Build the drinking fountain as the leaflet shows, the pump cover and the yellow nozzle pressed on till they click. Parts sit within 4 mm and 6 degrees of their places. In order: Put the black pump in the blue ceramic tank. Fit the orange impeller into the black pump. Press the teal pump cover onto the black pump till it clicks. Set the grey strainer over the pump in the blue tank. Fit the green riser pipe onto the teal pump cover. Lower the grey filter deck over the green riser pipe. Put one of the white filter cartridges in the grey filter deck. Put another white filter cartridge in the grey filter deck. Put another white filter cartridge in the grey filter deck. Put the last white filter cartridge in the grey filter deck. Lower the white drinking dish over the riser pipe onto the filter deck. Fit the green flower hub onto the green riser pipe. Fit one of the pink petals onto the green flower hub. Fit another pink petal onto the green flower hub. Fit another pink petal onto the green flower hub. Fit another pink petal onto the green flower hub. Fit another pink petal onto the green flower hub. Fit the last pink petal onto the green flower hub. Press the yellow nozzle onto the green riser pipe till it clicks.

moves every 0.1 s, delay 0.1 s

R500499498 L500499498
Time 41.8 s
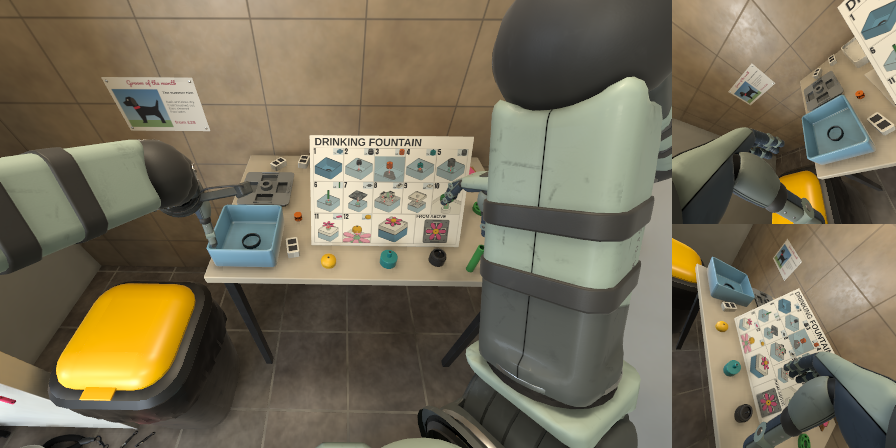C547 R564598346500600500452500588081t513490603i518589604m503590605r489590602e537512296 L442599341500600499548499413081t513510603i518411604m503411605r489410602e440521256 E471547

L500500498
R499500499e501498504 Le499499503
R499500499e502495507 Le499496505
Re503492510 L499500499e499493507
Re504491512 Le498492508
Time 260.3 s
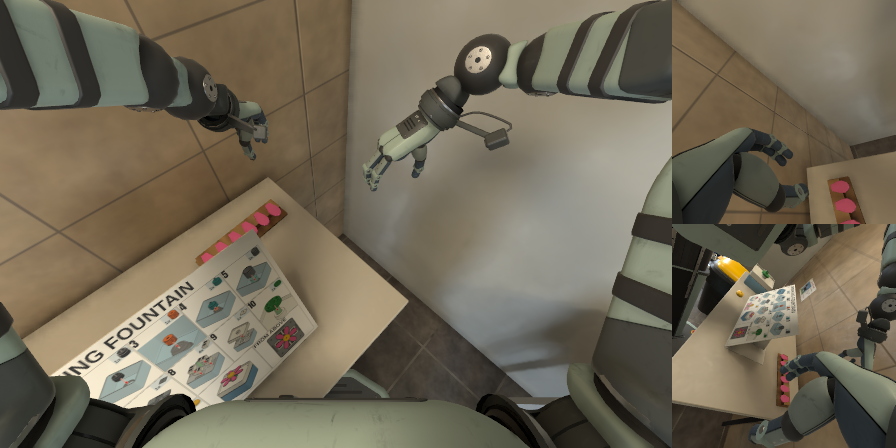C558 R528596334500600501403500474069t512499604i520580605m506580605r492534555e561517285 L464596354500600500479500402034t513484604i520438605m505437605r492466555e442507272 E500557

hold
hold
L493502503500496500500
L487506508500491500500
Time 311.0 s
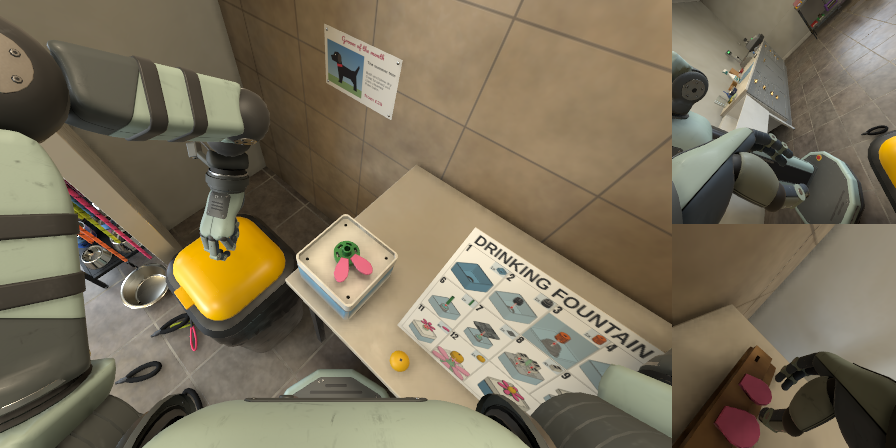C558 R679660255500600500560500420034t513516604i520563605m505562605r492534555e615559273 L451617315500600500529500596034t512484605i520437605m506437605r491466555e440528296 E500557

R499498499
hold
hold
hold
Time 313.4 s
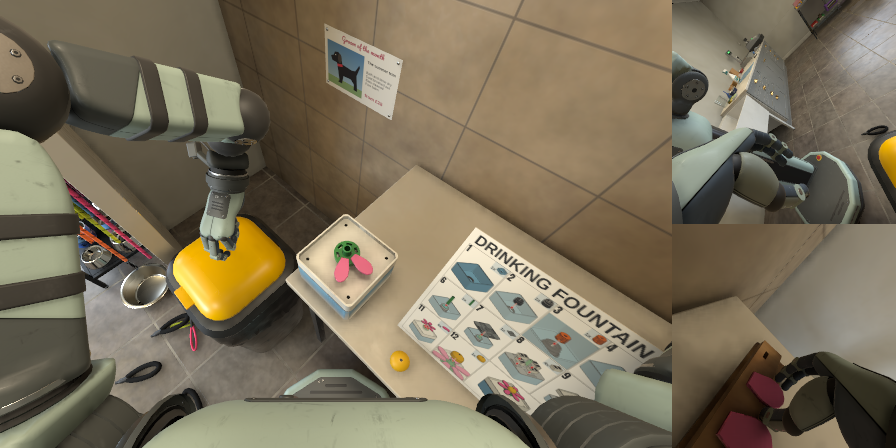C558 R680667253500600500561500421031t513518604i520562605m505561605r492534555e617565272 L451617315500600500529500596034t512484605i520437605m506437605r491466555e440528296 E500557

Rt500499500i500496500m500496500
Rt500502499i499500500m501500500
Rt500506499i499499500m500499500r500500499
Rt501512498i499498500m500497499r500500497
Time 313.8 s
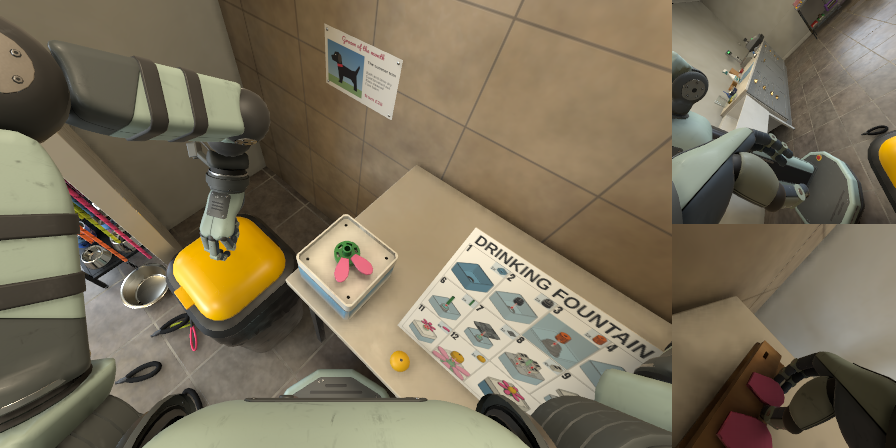C558 R680667253500600500561500421027t512518605i520558605m505557605r492534555e617565272 L451617315500600500529500596034t512484605i520437605m506437605r491466555e440528296 E500557

R499498499501500499500t501512497i500496499
R499498498504500497500t501509498i500494499m500496499
R498497497508500494500t501507499r500500498
R497496497509500493500i499495499r500500498
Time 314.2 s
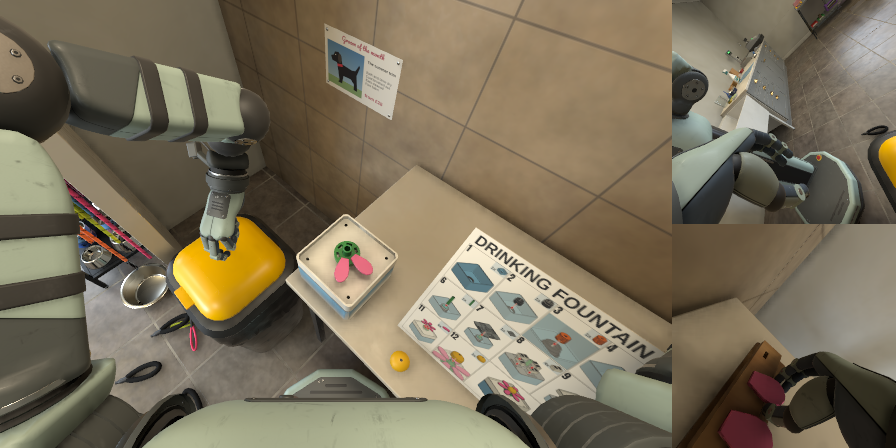C558 R680667253502600502561500421024t513522604i520560605m505558605r492534552e617564271 L451617315500600500529500596034t512484605i520437605m506437605r491466555e440528296 E500557

R497494498508500494500r500500498
R498492498r500500498
R499490499500500500500
R500489501497499502500
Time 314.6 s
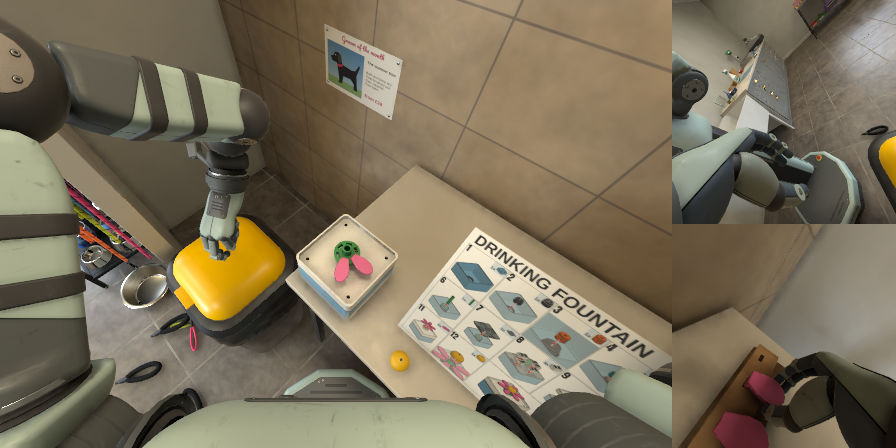C558 R680665253510599513561504421024t513521605i520559605m505557605r492534550e618559268 L451617315500600500529500596034t512484605i520437605m506437605r491466555e440528296 E500557

R498487504496498503500m500497499r500501498
R490483512495493503500
R481481520494487503500
R477482525494484503500
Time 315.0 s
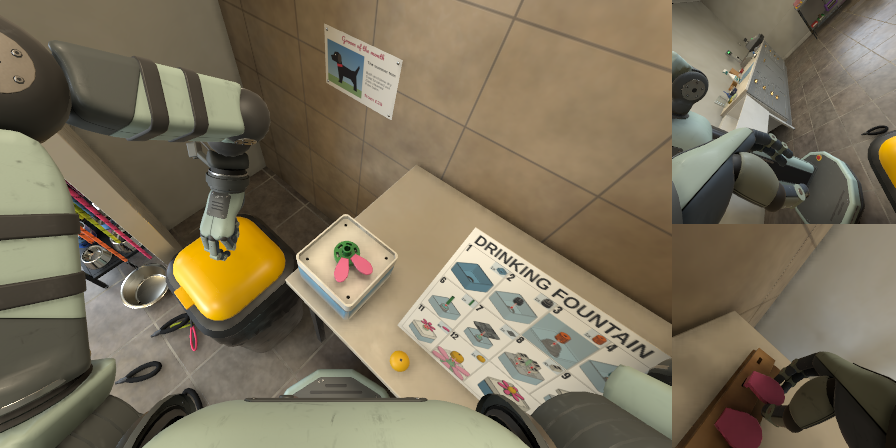C558 R678659256506600507565502424024t513521605i520559605m505557605r492535548e615555271 L451617315499600500529500596034t512484605i520437605m506437605r491466555e440528296 E500557

R476485526495483503500t500508498r500501500
R475488526497482502500
R475488526498482501500
R475488526499482501500
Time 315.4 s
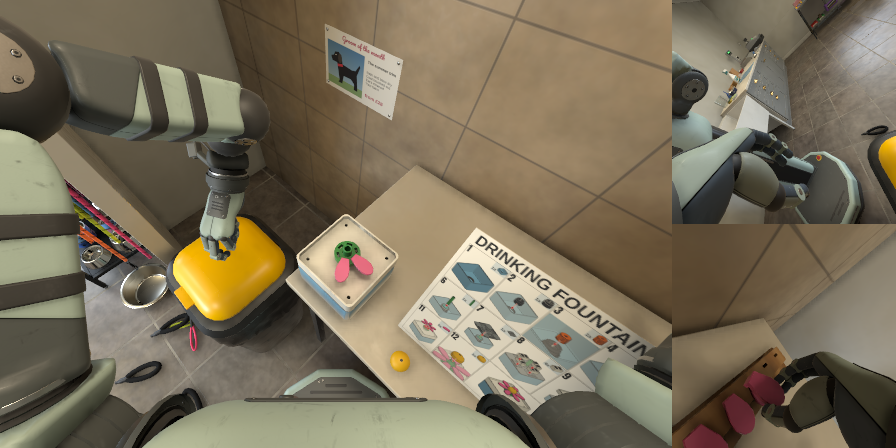C558 R668653267501600501582500443024t513521605i520559605m505557605r492536548e607546279 L451618315500600500529500596034t512484605i520437605m506437605r491466555e440528296 E500557

R475488527500482501500
R474487527501482500500
R474487527501481500500
R475487527500481500500
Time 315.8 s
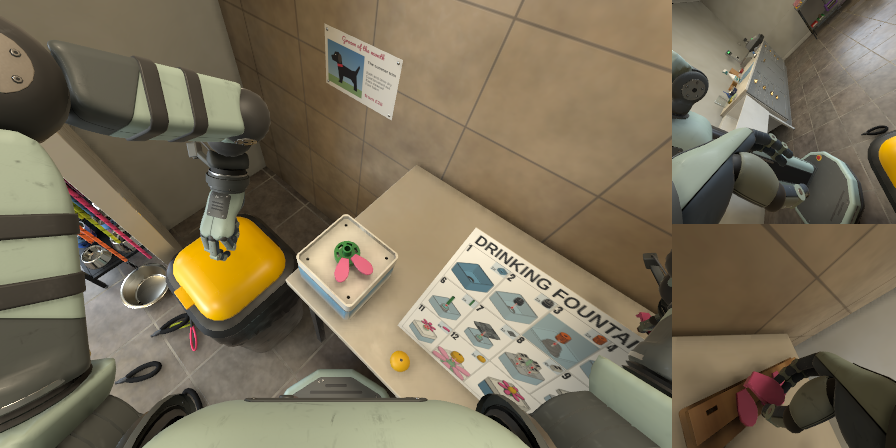C558 R657648280500600500595500468024t512521604i520559605m505557605r492536548e599539283 L451617315499600500529500596034t512484605i520437605m506437605r491466555e440528296 E500557

R475488526500482500500
R475488526500482500500
R474488527500482500500
R474487527501482500500
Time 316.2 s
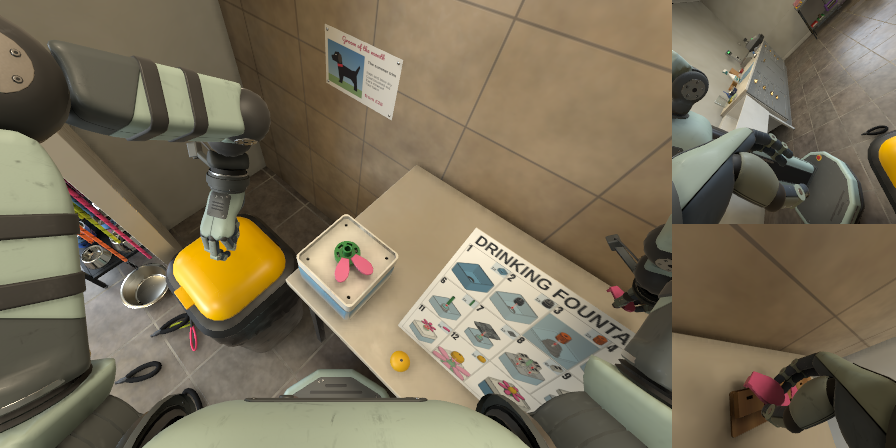C558 R647643292500600500600500496024t512521604i520559605m505557605r492536548e591532286 L451617315500600500529500596034t512484605i520437605m506437605r491466555e440528296 E500557

R474487526501482500500
R475487527500482500500
R475488527500482500500
R475487527500481500500
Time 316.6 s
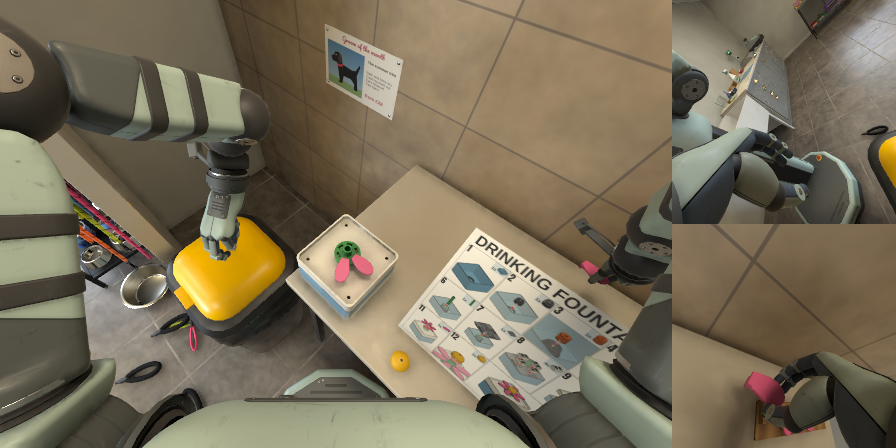C558 R636638305500600500597500524024t512521604i520559605m505557605r492536548e583527286 L451617315500600500529500596034t512484605i520437605m506437605r491466555e440528296 E500557

R475487526500481500500
R474487526501482500500
R474488526501482500500
R474488524500482500500
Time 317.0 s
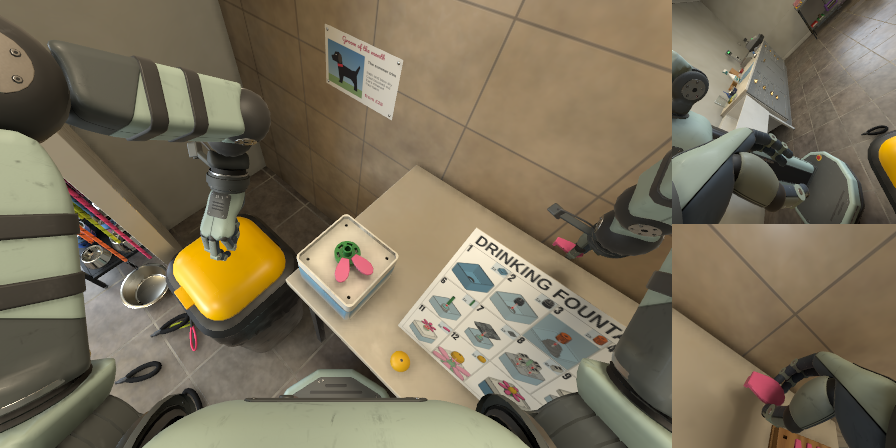C558 R625632317500600500586500551024t512521604i520559605m505557605r492536548e577522285 L451617315500600500529500596034t512484605i520437605m506437605r491466555e440528296 E500557

R475488521500483500500
R484492512500489500500
hold
hold
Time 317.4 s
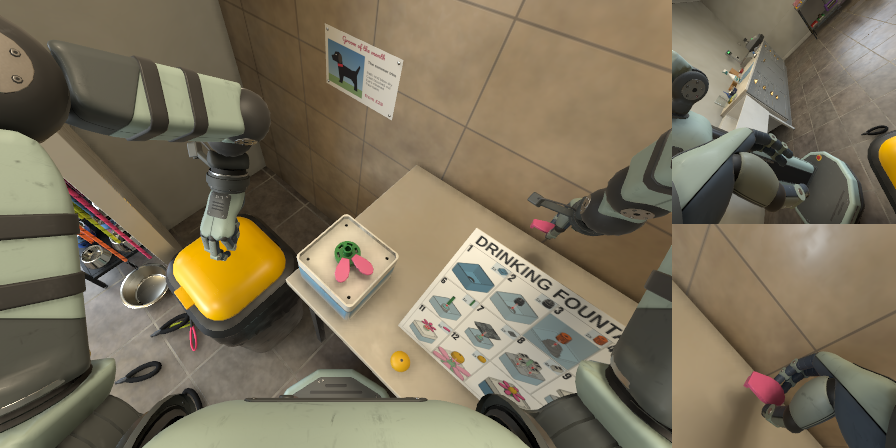C558 R616628326500600500572500569024t512521604i520559605m505557605r492536548e573519284 L451617315500600500529500596034t512484605i520437605m506437605r491466555e440528296 E500557

hold
hold
R486494505500493500500
R472489511500485500500
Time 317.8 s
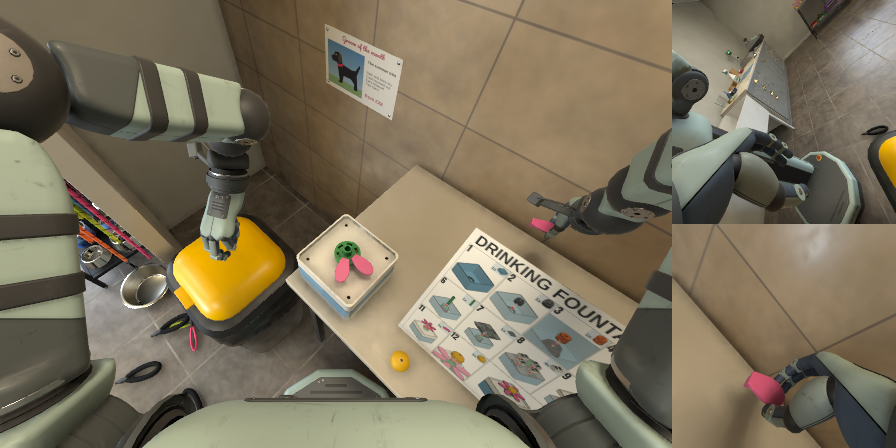C558 R616628327500600500572500569024t512521604i520559605m505557605r492536548e573519283 L451617315500600500529500596034t512484605i520437605m506437605r491466555e440528296 E500557

R466487510501481500500e486491495
R464487506501481500500e487491494
R463487503500482499500e489490491
R463488501500482500500e490490490
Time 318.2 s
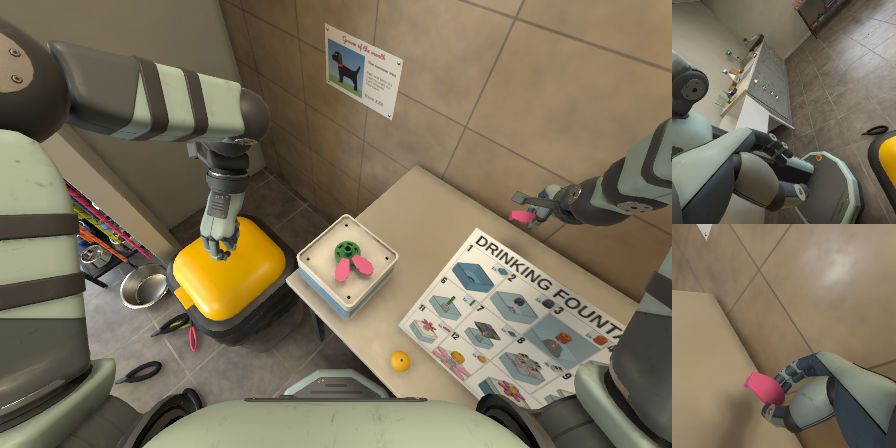C558 R603624331500600500552500585024t512521604i520559605m505557605r492536548e568515281 L451617315500600500529500596034t512484605i520437605m506437605r491466555e440528296 E500557

R463488500500482500500e490491490
R463488501500481500500e491492490
R462488500500481500500e491493491
R462488500500482500500
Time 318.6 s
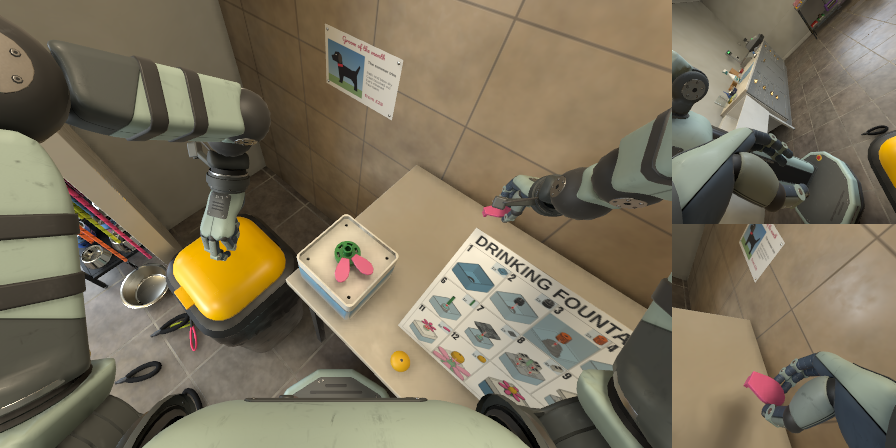C558 R586618333500600500526500597024t512521604i520559605m505557605r492536548e564510276 L451617315500600500529500596034t512484605i520437605m506437605r491466555e440528296 E500557

R463487500500482500500
R463487500500482501500
R463488501500482501500
R463488501500482500500
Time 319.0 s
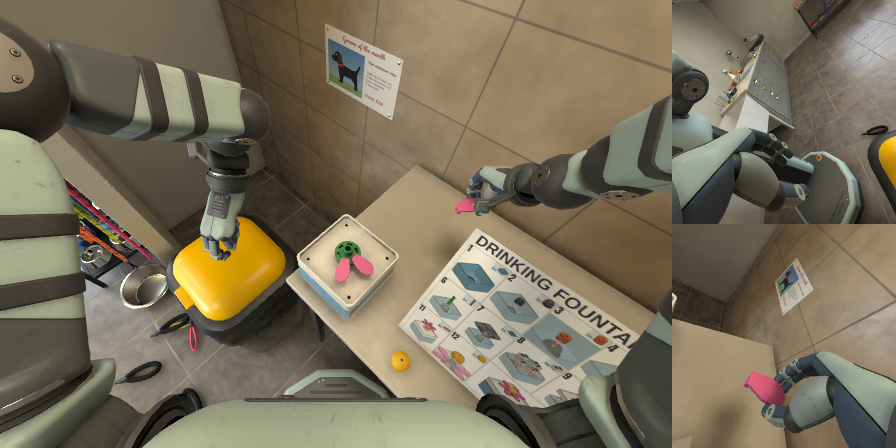C558 R570613333500600500498500600024t512521604i520559605m505557605r492536548e559507271 L451617315500600500529500596034t512484605i520437605m506437605r491466555e441528296 E500557

R463488500500482500500
R462488500500481500500
R463488500500481500500
R463488500500482500500
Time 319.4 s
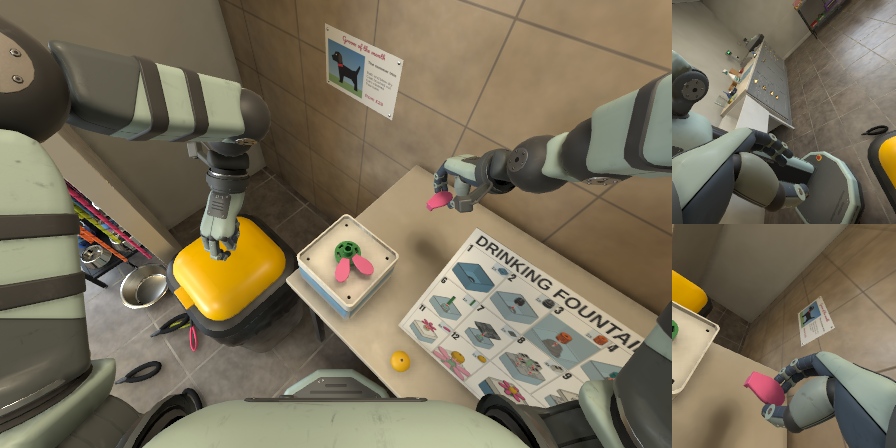C558 R553608334500600500470500595024t512521604i520559605m505557605r492536548e555505268 L451617315500600500529500596034t512484605i520437605m506437605r491466555e441528296 E500557

R463488501500482500500
R463488501500482501500
R463488500500482501500
R463489500500482500500
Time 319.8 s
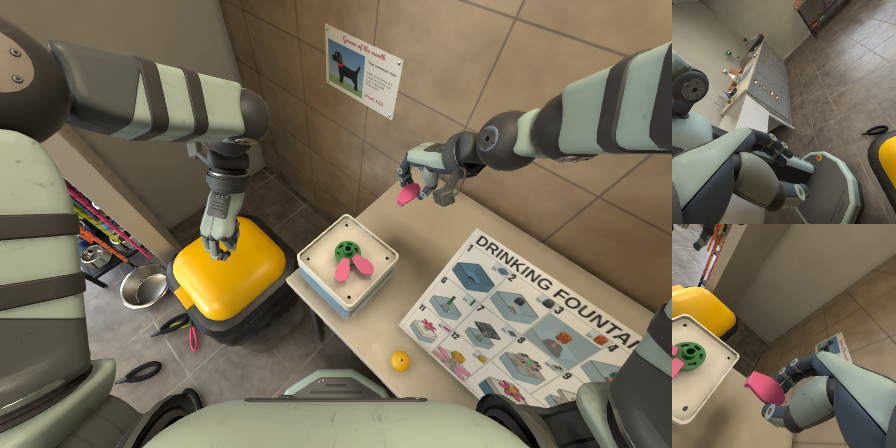C558 R537603335500600500445500583024t512521604i520559605m505557605r492536548e552505268 L452617315500600500529500596034t512484605i520437605m506437605r491466555e441528296 E500557

R463492500500482500500
R464497500500482500500
R468512500500484500500
R472527500500486501500
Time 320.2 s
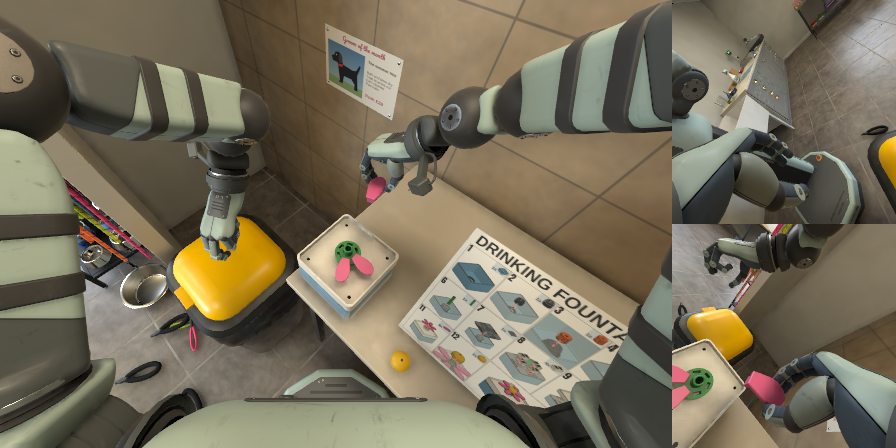C558 R521600336501600499424501565024t512521604i520559605m505557605r492536548e548506270 L452617315500600500529500596034t512484605i520437605m506437605r491466555e441528296 E500557

R483540500501491501500
R493548500
R499548499
R500544499500500500500
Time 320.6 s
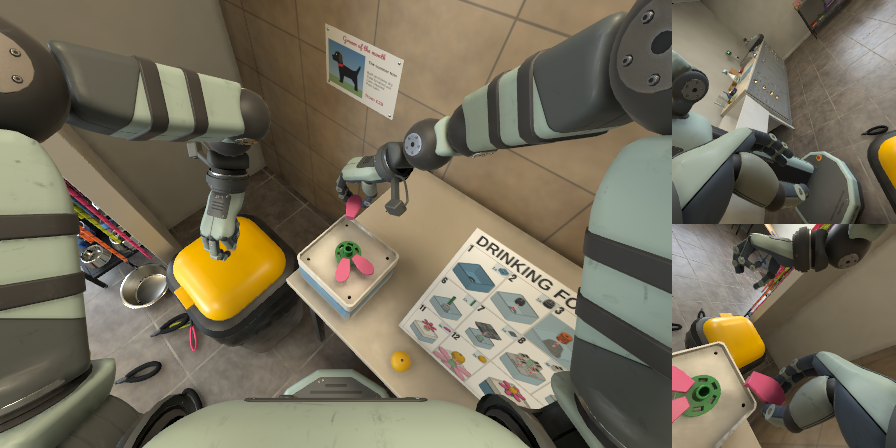C558 R512617337500600500415500553024t512521604i520559605m505557605r492536548e545515283 L452617315500600500529500596034t512484605i520437605m506437605r491466555e441528295 E500557

R501535499
R501525498
R501512498
hold
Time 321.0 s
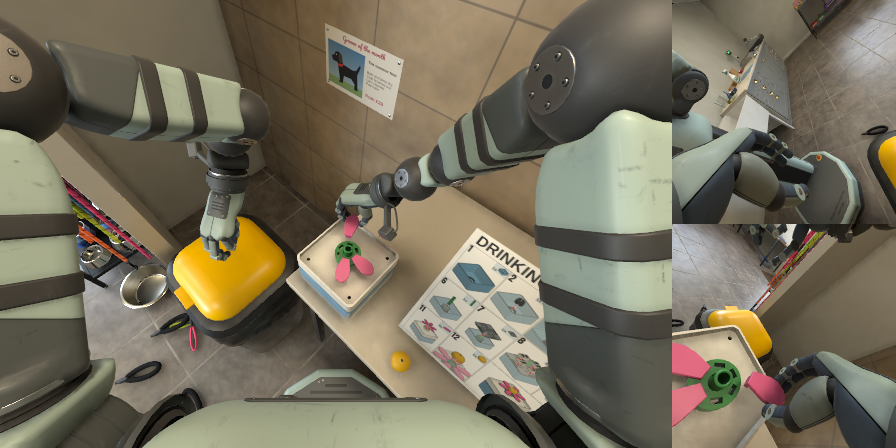C558 R512633337500600500415500553024t512521604i520559605m505557605r492536548e544525292 L452617315500600500529500596034t512484605i520437605m506437605r491466555e441527295 E500557

R500499499
hold
hold
R501501497501499500500
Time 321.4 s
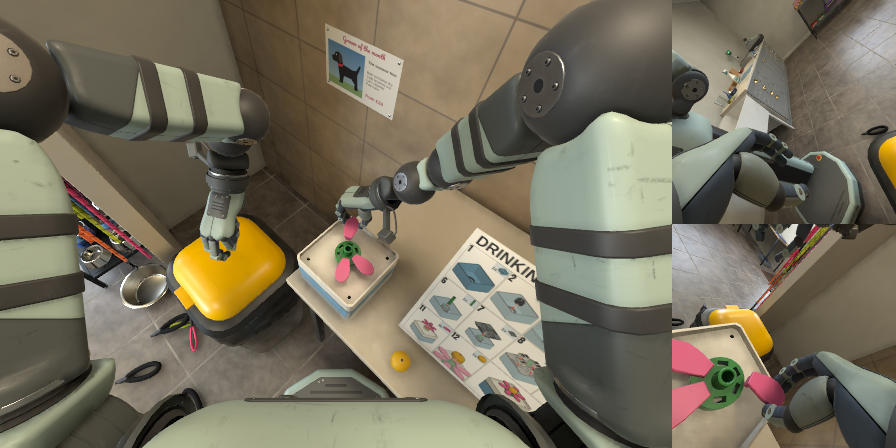C558 R512634337500600500415500553024t512521604i520559605m505557605r492536548e544526293 L452617315500600500529500596034t512484605i520437605m506437605r491466555e441528295 E500557

R502503495502497500500
R503503494503496500500
R503502494503497500500
R502501496
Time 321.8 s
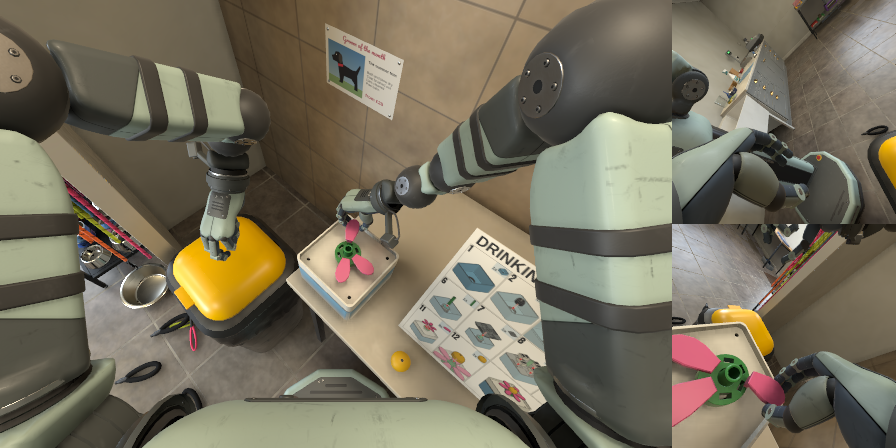C558 R513635335501600503413499550024t512521604i520559605m505557605r492536548e544526293 L452617315500600500529500596034t512484605i520437605m506437605r491466555e441528295 E500557

hold
hold
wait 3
R501500498
hold
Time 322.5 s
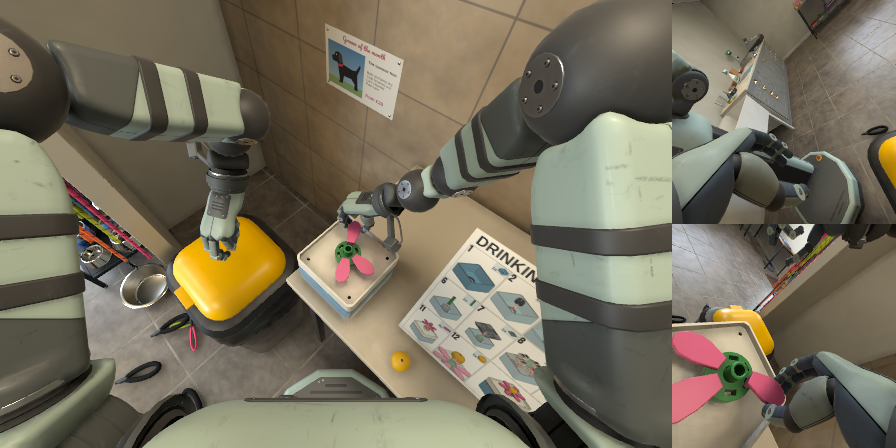C558 R513635335500600504413498549024t512521604i520559605m505557605r492536548e545526293 L452617315500600500529500596034t512484605i520437605m506437605r491466555e441528295 E500557

hold
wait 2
R500500499
R500501500
R499501500
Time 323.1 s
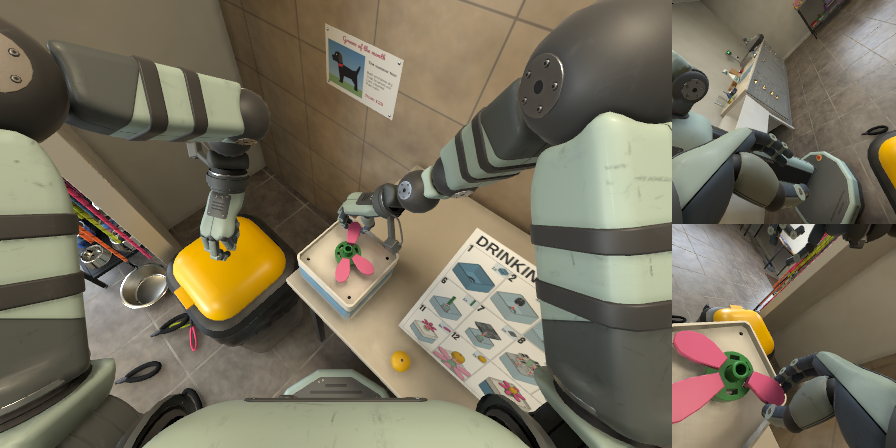C558 R513636334500600504413498549024t512521604i520559605m505557605r492536548e545527293 L452617315500600500529500596034t512484605i520437605m506437605r491466555e441528295 E500557

R499501500
R499502500
R499502500
R499501500
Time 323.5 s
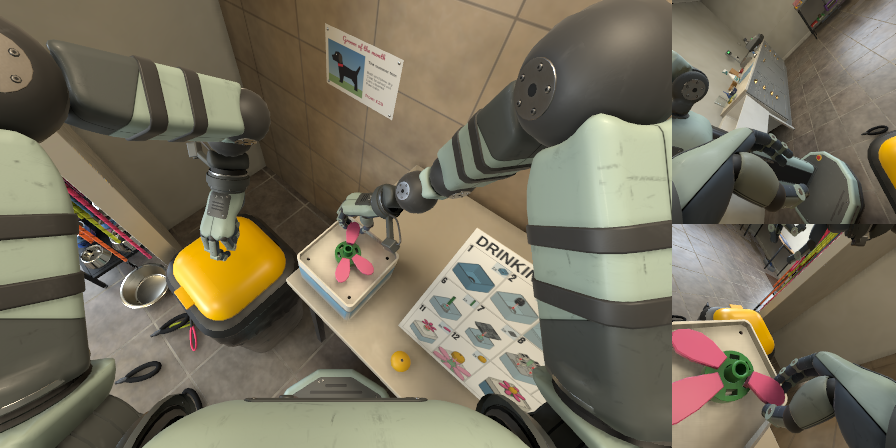C558 R513637335501600504413499549024t512521604i520559605m505557605r492536548e544527294 L452617315500600500529500596034t512484605i520437605m506437605r491466555e441528295 E500557

R500501500502500499500
R501501499504500499500
R501501498504500499500
R501502498
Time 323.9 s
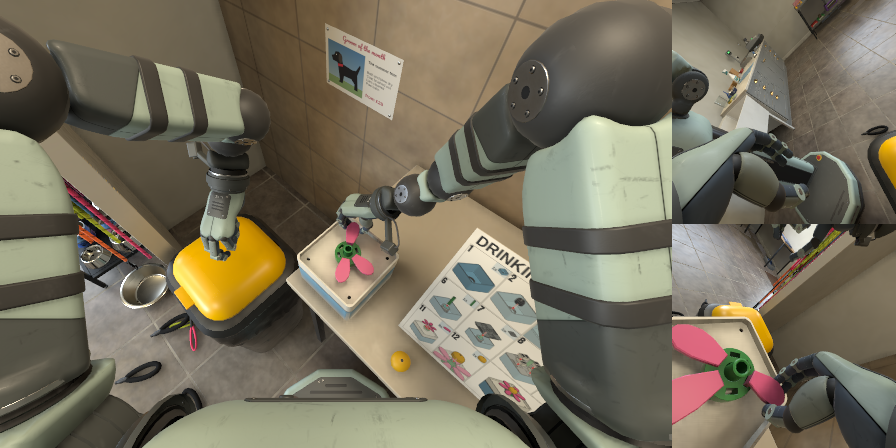C558 R513638335502600507413498549024t512521604i520559605m505557605r492536548e544528294 L452617315500600500529500596034t512484605i520437605m506437605r491466555e441528295 E500557

R501503499500500500500
R500503500498500501500
R500503500497500501500
R501504500496500501500
